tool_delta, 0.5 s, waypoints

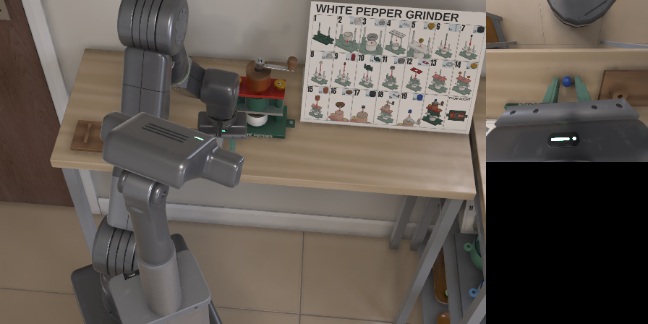R -37 1356 1037, 0 100 0, -100 0 1, 31. Base. Camera 1372, 1 80 59, 100 -1 0

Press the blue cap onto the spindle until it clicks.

R500500490500500500469
